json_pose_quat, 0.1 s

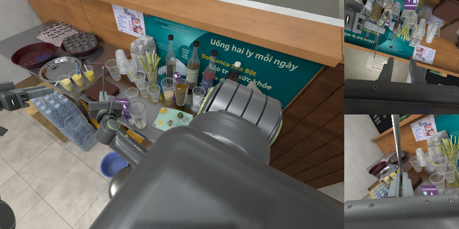R 575 -300 338, 80 -59 -13, -59 -73 -36, 4. L 662 -164 435, 2 -90 -44, 98 11 -19, 32. Camera 96 -64 817, 31 -51 -80, -85 -53 0
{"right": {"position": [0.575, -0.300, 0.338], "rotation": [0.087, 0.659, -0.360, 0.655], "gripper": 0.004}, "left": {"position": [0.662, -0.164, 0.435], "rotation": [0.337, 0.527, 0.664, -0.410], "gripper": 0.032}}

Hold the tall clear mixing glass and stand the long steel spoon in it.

{"right": {"position": [0.595, -0.281, 0.342], "rotation": [0.087, 0.676, -0.280, 0.676], "gripper": 0.000}, "left": {"position": [0.656, -0.184, 0.456], "rotation": [0.363, 0.540, 0.629, -0.426]}}
